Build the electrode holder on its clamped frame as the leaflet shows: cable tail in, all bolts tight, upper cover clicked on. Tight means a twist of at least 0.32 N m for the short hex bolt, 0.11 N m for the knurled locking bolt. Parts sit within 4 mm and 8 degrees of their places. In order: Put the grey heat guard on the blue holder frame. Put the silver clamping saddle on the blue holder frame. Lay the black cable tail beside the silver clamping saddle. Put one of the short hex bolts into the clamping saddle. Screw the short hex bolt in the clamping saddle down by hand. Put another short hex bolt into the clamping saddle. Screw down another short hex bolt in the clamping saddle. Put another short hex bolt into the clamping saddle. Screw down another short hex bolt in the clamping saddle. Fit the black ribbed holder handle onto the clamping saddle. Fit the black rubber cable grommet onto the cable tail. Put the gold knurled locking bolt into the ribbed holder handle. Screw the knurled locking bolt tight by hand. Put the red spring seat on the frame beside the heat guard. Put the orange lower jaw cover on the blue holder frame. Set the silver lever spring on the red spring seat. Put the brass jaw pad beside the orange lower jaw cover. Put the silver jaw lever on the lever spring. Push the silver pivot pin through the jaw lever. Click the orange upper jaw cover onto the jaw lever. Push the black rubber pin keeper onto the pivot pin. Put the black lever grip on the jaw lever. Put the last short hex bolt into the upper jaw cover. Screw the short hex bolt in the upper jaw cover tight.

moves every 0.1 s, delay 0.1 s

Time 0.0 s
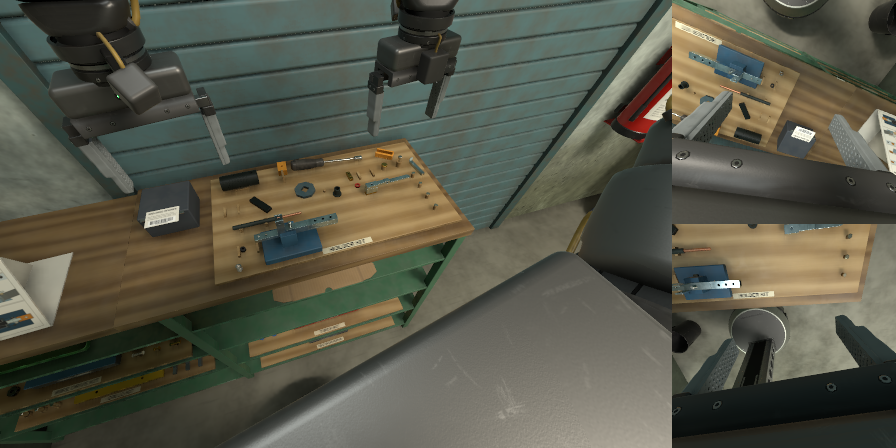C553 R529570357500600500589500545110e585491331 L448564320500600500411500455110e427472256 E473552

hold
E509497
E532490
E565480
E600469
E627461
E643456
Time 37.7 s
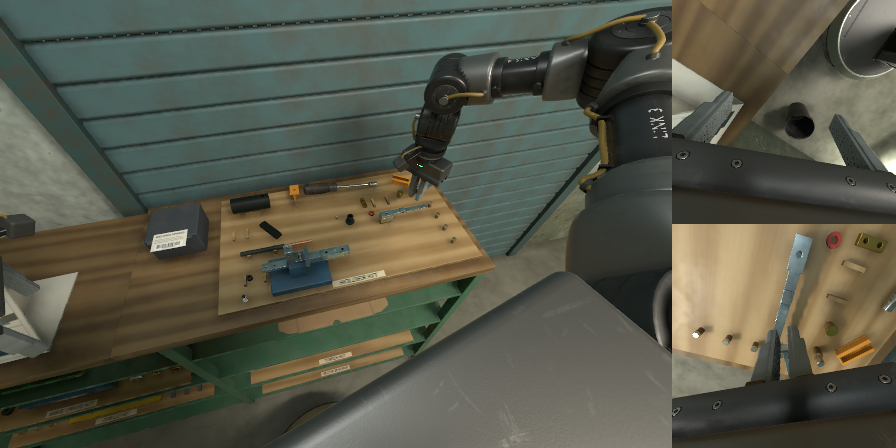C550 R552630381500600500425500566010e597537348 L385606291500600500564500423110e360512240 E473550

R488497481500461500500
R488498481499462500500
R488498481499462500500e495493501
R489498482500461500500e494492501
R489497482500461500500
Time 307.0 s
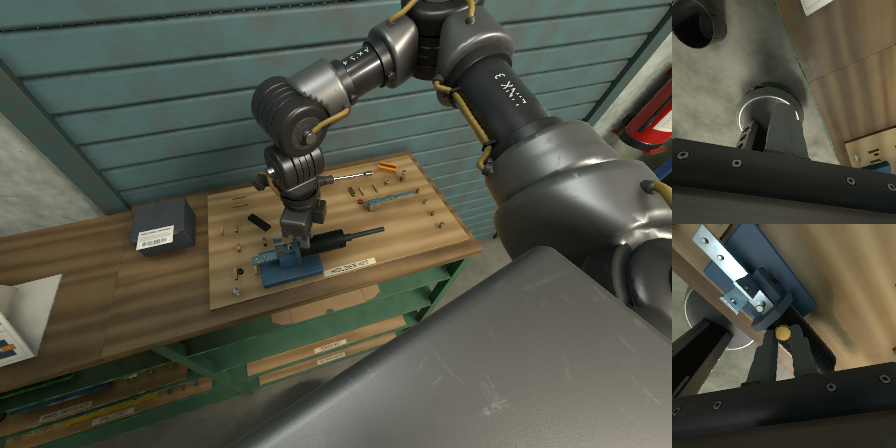C552 R484626336500600500523500597016e535533359 L375605269500600500537500593000e352519215 E470552

hold
R500499499500500500500
hold
hold
hold
R500500499500500500500
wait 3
R500500499500500500510
R500500499500500500508
R501500499500496500500e499491498
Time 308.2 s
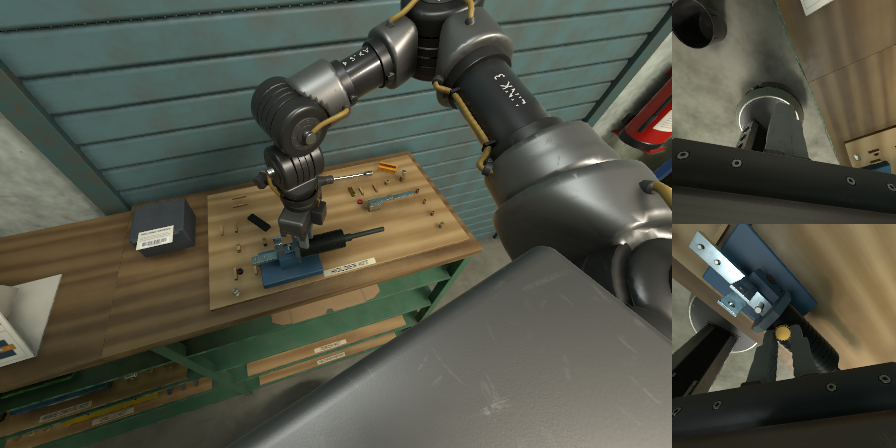C552 R484626336500600500526500597016e534533359 L375605269500600500537500593000e352519215 E470552

R501500500500479500500e497486496
R500499501500461500500
R500500502500450500500
R500500503500447500500e499495498
R500500503500447500500
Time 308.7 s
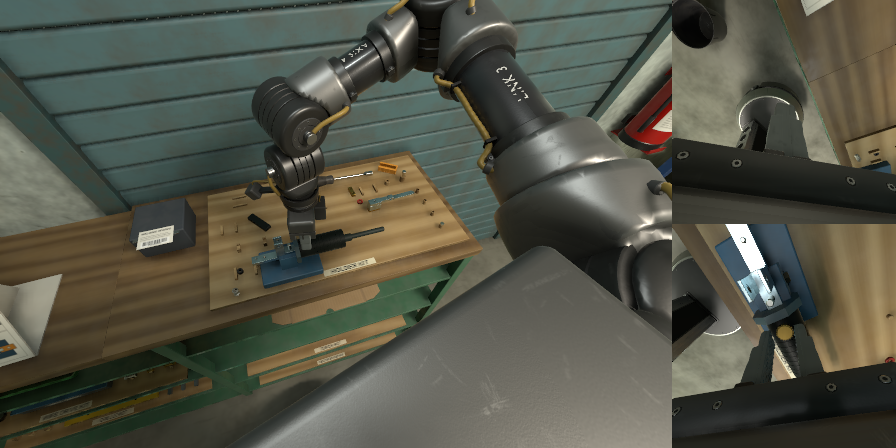C552 R484626336500600500482500598024e534530358 L375605270500600500537500593000e352519215 E470552

R499499501500454500476
R500500500500488500500
R501500499500525500500e500501500
R502500498500547499500
R502500497500553500500
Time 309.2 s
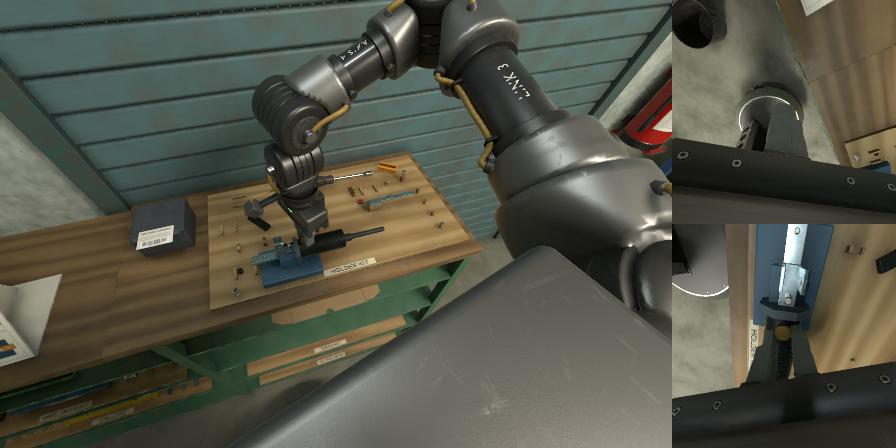C552 R484626337500600500445500583016e534528358 L375605270500600500537500593000e352519215 E470552

R502500497500554500500
R501500497500550500507e500503501
R501500497499533500500
R501500498499512500500
R501500500500484500500
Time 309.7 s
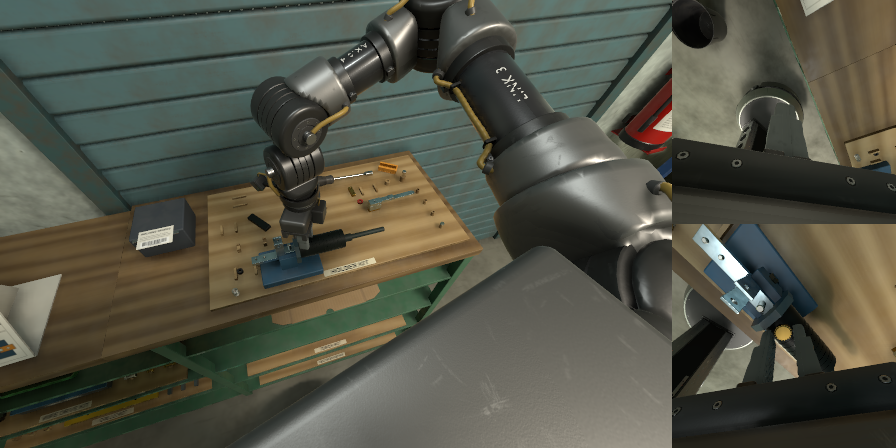C552 R484626336500600500522500597023e534530358 L375605270500600500537500593000e352519215 E470552

R500500502500462500500
R500500502500449500500e500495499
R500500502500447500500
R499500502500447500500
R499500502500453500477e498495498
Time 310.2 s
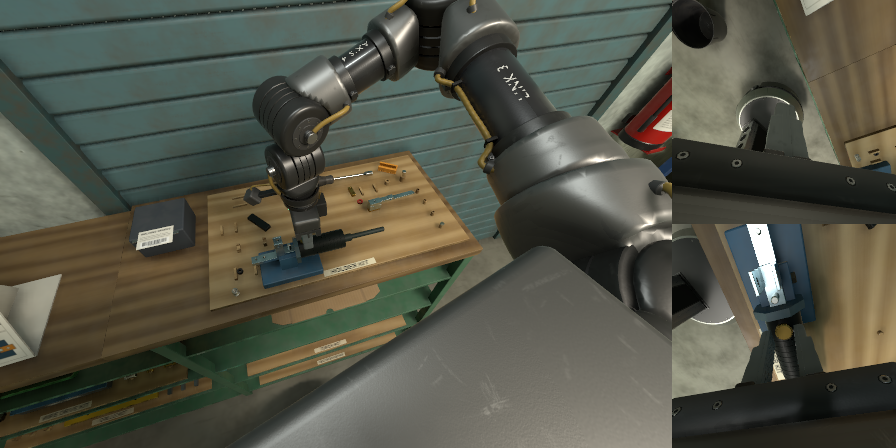C552 R484626336500600500457500590023e534529358 L375605270500600500537500593000e352519215 E470552

R500500501500487500500
R501499499500525500500
R502500497500548500500
R502500497500553500500e501502501
R501499497500554500500
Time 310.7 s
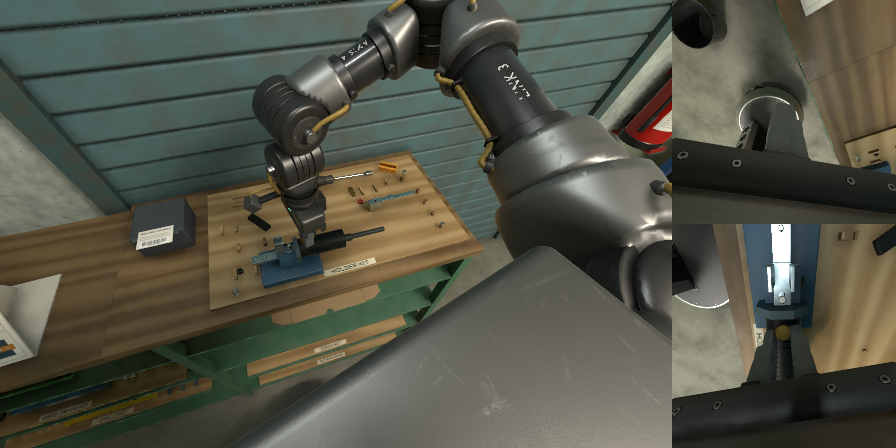C552 R484626336500600500460500592016e534529358 L375605269500600500537500593000e352519215 E470552

R501499497500550500510
R501499497500534500507
R501500499500512500500
R500500500499483500500
R500500502499461500500
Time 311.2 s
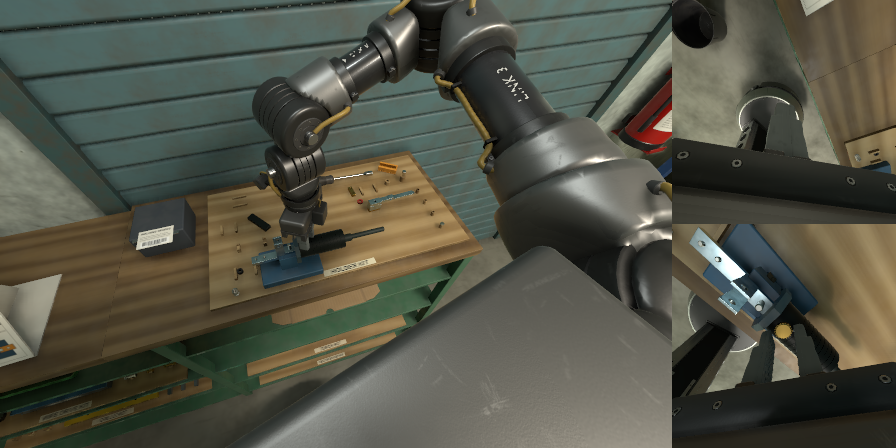C552 R484626336500600500524500597023e534530358 L375605270500600500537500593000e352519215 E470552

R499500502500449500500e498494498
R500500502500448500500
R499500502500448500500
R499500502500454500477
R500500501501486500500
